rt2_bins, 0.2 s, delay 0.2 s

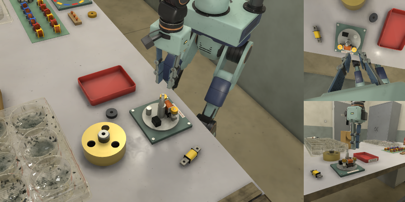R 473 91 143, 0 0 -100, 6 -100 0, 29. Base. Camera 1084 451 755, -59 -39 -71, -59 80 5

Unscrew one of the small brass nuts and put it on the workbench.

0 127 128 110 128 128 139 202 128 128 128
